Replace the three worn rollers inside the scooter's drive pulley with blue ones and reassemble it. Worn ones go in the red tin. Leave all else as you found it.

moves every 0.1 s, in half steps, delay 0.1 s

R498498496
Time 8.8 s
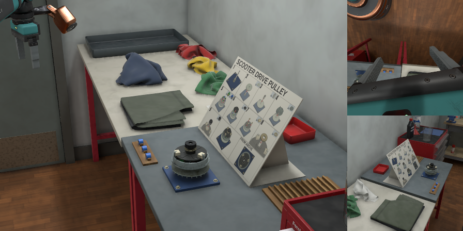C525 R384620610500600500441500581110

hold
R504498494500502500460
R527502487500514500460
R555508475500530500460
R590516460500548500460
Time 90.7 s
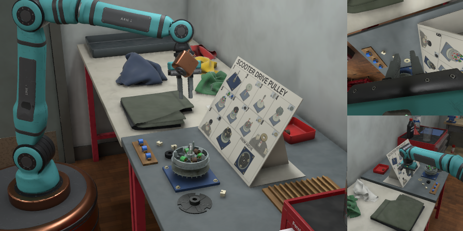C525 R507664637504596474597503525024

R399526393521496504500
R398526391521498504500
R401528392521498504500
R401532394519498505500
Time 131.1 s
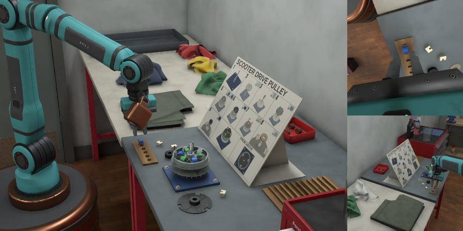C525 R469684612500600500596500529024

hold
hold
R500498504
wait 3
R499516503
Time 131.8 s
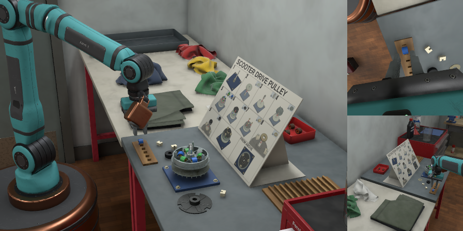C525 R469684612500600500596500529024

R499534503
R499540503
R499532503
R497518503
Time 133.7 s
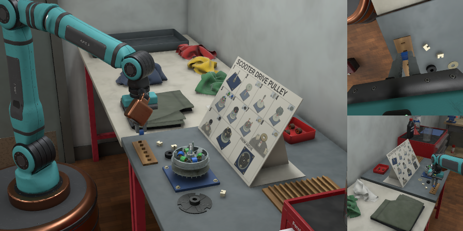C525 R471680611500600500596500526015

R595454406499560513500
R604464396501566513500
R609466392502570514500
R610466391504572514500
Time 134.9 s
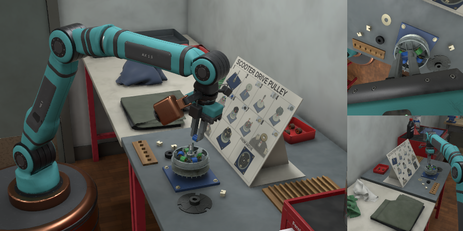C525 R515667568485598513574520436015

R498528501
hold
hold
hold
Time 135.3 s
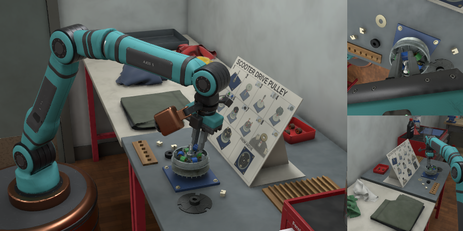C525 R516673568485598514573520435015

R500502504
R500506504
R500508504
R499506503
R500502500
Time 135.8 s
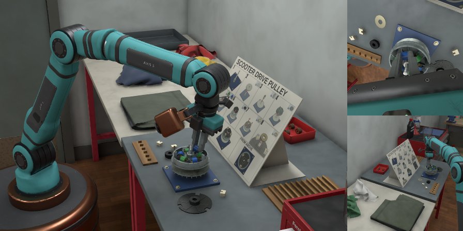C525 R516675568485598513573520435015

R502500499
R500500500496500495500
R499502503491500489500
R497504503484500483500
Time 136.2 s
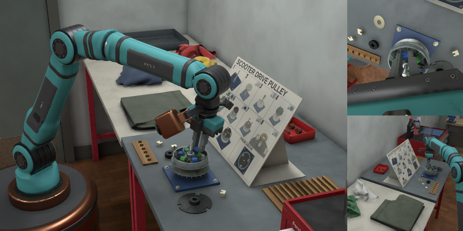C525 R516676568485598513574520435015

R495504504480500478500
R495504504482500482500
R495502504487500484500
hold
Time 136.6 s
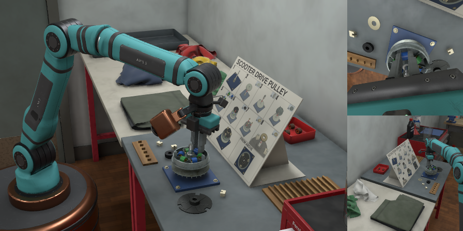C525 R516677568496600504575505434015

R499500503
hold
hold
hold
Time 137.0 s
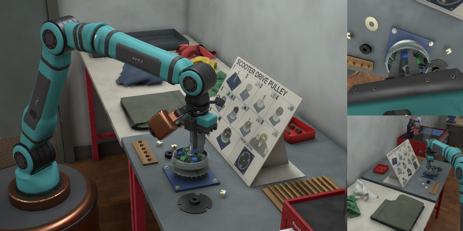C525 R516677568500600501575500434015

hold
hold
R499498503498500501510
R499498503498500501503
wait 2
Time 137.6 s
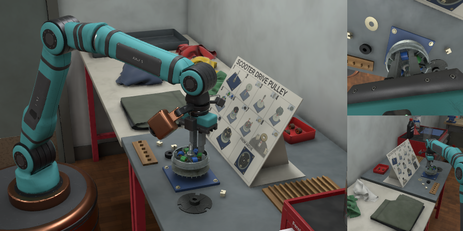C525 R516678568500600500575500434018

hold
hold
hold
hold
R498474501
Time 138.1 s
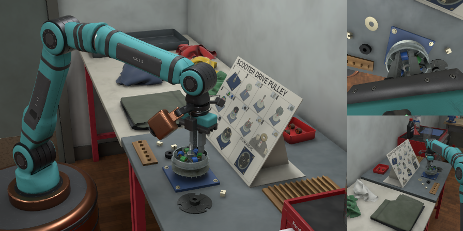C525 R516678568500600500575500434018

R498452501
R497434493
R496434480
R495452446
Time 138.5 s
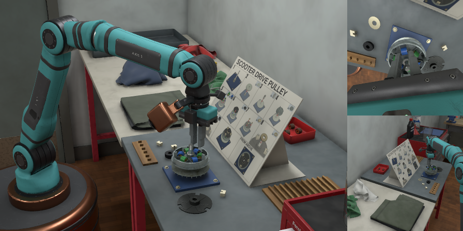C525 R516670567500600500575500434018

R492474412500500500523
R489502381
R486524367
R486542367
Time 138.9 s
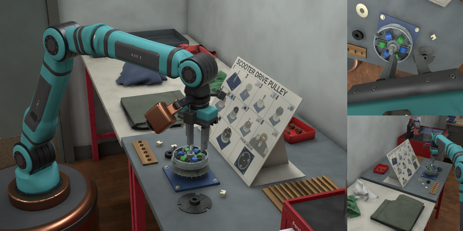C525 R515667552500600500575501434041

R484554374
R488570399
R489582427
R495580461
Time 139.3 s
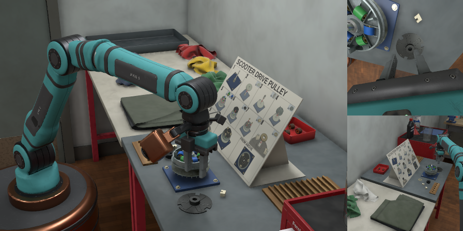C525 R513677531500600501575501434041

R495564483
R498536496
hold
R499500503
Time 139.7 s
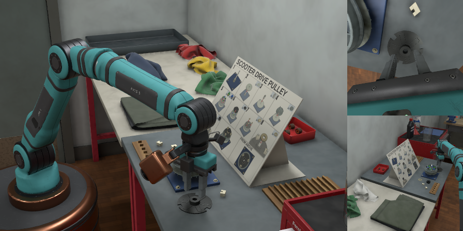C525 R512688527500600500575501434041

hold
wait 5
R499514503
R499530503
R499538503
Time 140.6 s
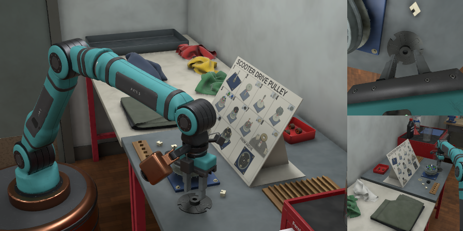C525 R512689527500600500575500434041

R499532503
R499516503
hold
hold
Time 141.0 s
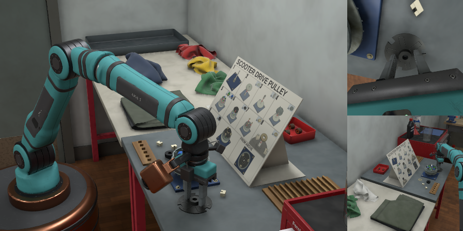C525 R512695527500600500575500434041

R498498501500500500460
hold
hold
R499496503
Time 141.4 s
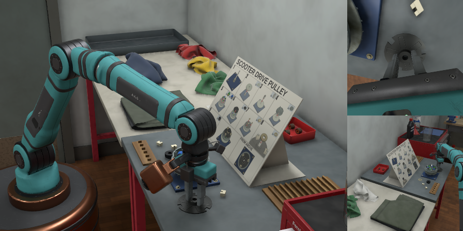C525 R512695527500600500575500434030

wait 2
R499468503
R499436507
R499390518
R499362535
R498360564
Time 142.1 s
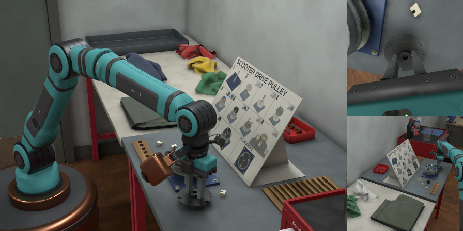C525 R512687528500600500575501434030

R496376593500498500500
R493404622
R491430638499496498500
R489460630
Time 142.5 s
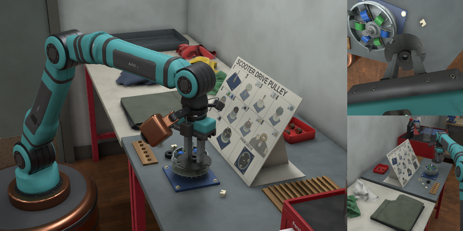C525 R512666542500600500575500434030

R491484608
R494506568
R497520534
R496518512
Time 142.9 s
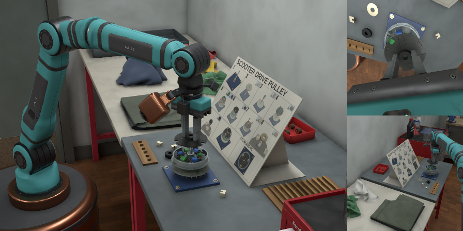C525 R510662561500600499576499435030

R498508505
hold
hold
hold
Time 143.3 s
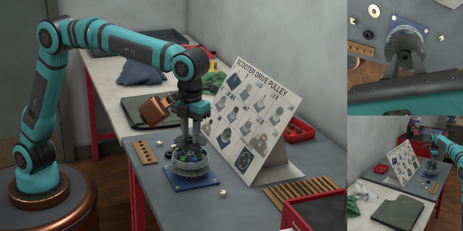C525 R510665562500600500576500435030

R499504503500498500500
R499514503500496500500
R499522503
R499524503
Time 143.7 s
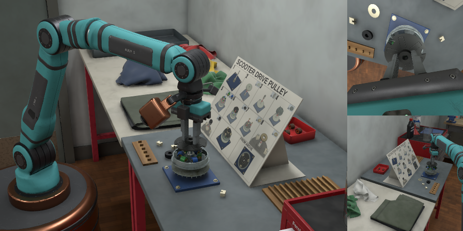C525 R510666562500600500577500436030

R497524503
R499522503
R498518501
R498514501
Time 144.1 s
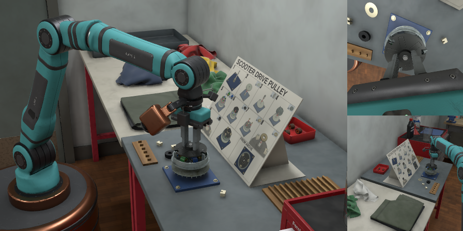C525 R510671562500600500577500437030

R498510501
R499504503
hold
hold
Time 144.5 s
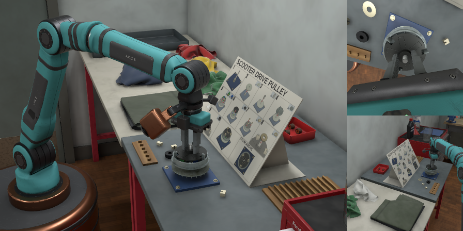C525 R510674562500600500577500437030

hold
R499496503500500500510
hold
hold
R498498501
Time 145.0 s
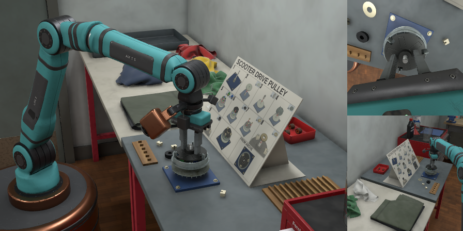C525 R510674562500600500577500437040

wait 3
R497472503
R495450509
R483444533
R468460563500502500487
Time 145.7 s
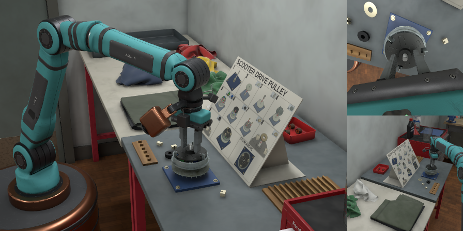C525 R510670562500600500577500437040

R451484601500504500500
R438504628
R431518641500504500500
R429526647500504500500
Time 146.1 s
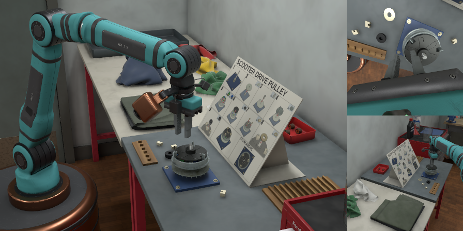C525 R504667576500600500576500435027

R429530647500504500500
R431536641500504500500
R440554621501504502500
R454574591
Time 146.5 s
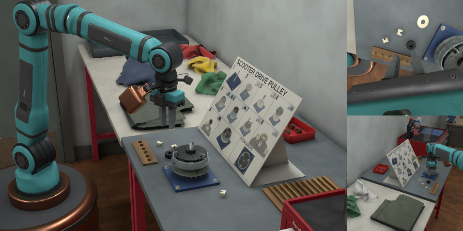C525 R492672601501600499575499433027

R473582555
R487572527
R495544509
hold
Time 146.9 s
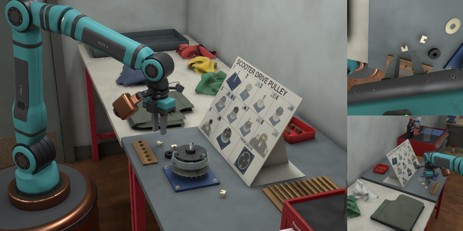C525 R486685613500600500574500432027

R498502501
hold
hold
R499516503
R501532502
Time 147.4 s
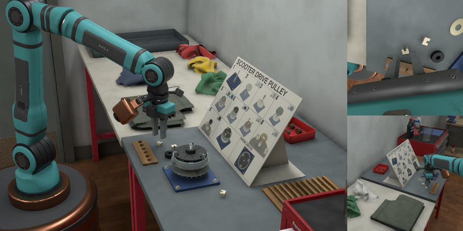C525 R485688613500600500574500432027

R499540503
R498532501
R498518501
hold
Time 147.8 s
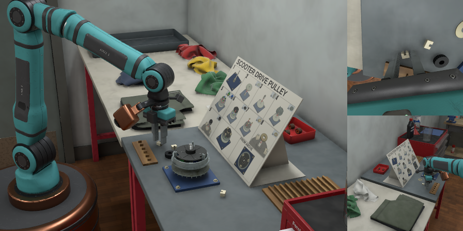C525 R486694614500600500574500433027

hold
R498498501500500500473
hold
hold
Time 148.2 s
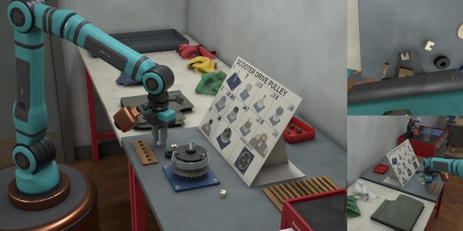C525 R486695613500600500574500432017

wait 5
R498500501
hold
hold
R500474500
R502444495500498500500
R514414477500490500500
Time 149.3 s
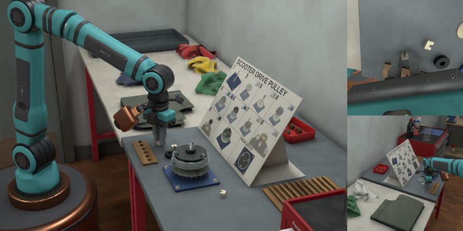C525 R486693613499600500574500432017

R528402454500482500500
R550412423500470500500
R565426401499462498500
R574438387499456498500
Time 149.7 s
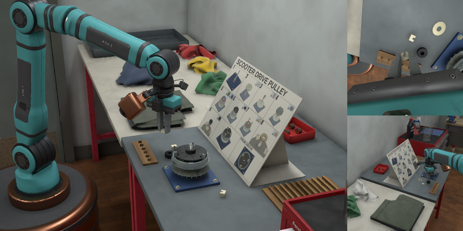C525 R491678604499600500581501442017

R576442381499454498500
R574442382499454498500
R570448388499456498500
R559468408499464498500
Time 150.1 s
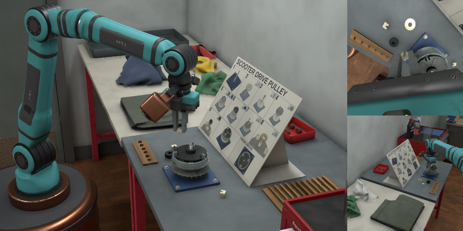C525 R505668584500600500594500466017

R545492431499472498500
R527514461
R512522482
R502518495498498501500
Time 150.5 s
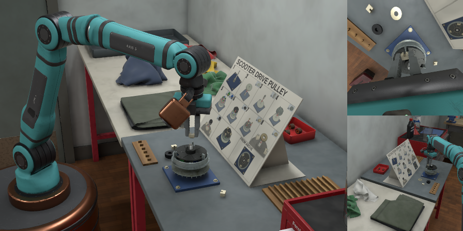C525 R512667573500600501598500481017

hold
hold
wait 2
R499502503
R499506503
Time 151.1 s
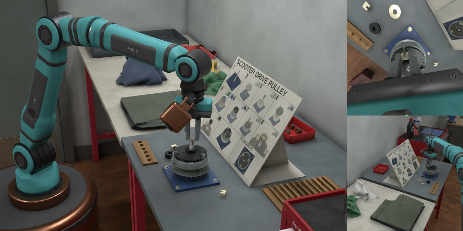C525 R512669572500600500598500481017

R497508503
R497508503
R498508505
R500508504
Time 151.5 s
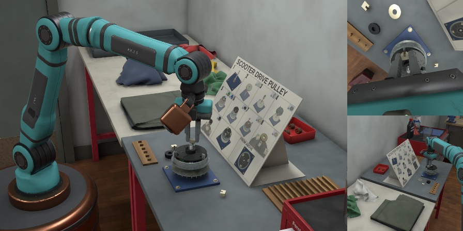C525 R512671572500600500598500481017

R502508504
R501508502
R499508503
R499506503
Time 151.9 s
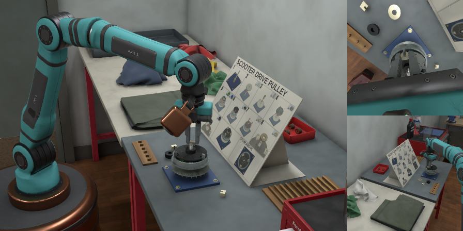C525 R513673573500600500598500481017

hold
hold
hold
R496498502500500500510
R496498502500500500509
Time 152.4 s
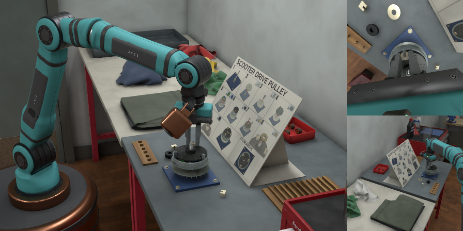C525 R513674573500600500598500481017

hold
R499496503
hold
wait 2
R500474500
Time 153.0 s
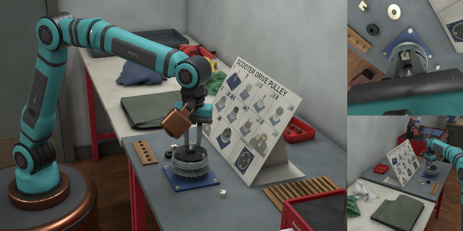C525 R512674573500600500598500481026

R503452497500494500500
R518448480499472498500
R532462463499448498500
R547486446500428500500
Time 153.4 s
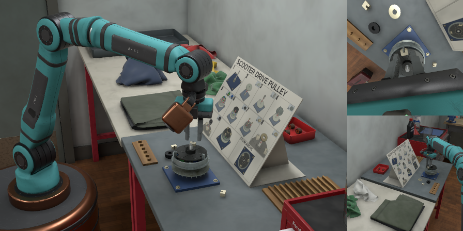C525 R513668572500600500599500486026

R550500438500420500500
R546510433500418500500
R541514431500416500500
R535520429500416500500
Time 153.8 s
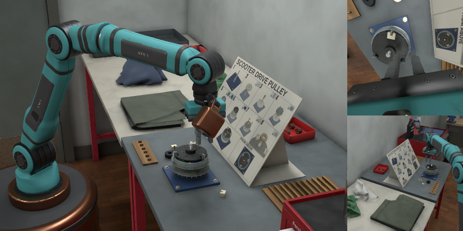C525 R522667561500600500595500530026

R534524425499416498500
R531528424499418498500
R529532425499418498500
R530550431500424500500
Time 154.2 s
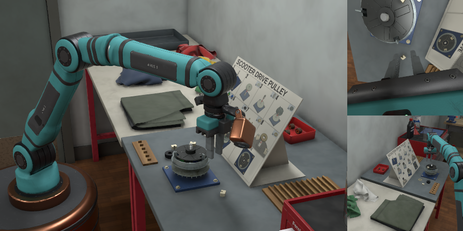C525 R528672548500600500569500573026

R525570440500432500500
R515576459500454500500
R507566480
R500538496499492498500
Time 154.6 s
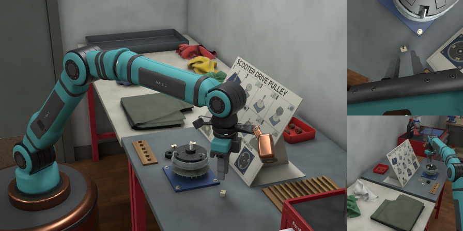C525 R533683537499600501534500594026

hold
hold
R499498503
hold
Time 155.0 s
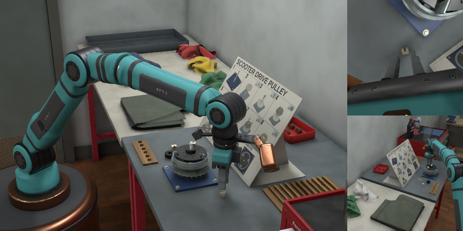C525 R533688536500600500530500595026

R499500503
R499514503
R499530503
R499538503
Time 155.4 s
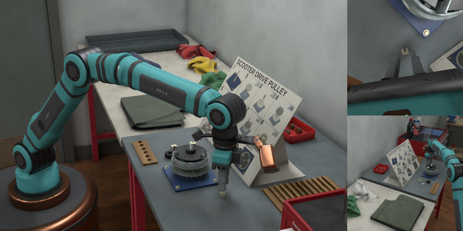C525 R533689536500600500530500595026

R499532503
R497516503
hold
hold
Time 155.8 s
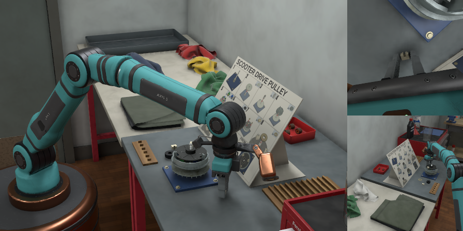C525 R533695537500600500530500595026

hold
R500498500500500500474
hold
hold
hold
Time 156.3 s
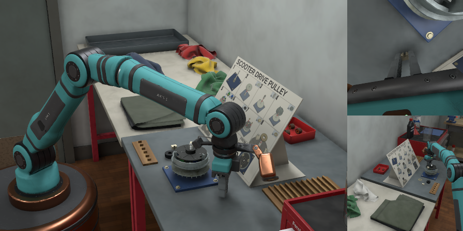C525 R533695536500600500530500595017

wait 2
R495468504500498500500
R490438506500494500500
R470400517500482500500
R447382529500468500500
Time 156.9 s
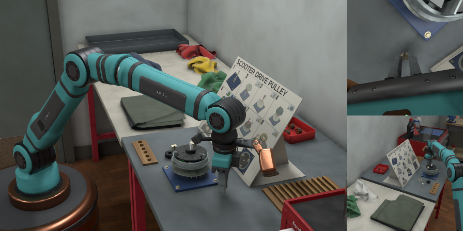C525 R532690537500600501528500596017

R420380547500452500500
R401394563499442498500
R390416579500438500500
R387438586500438500500
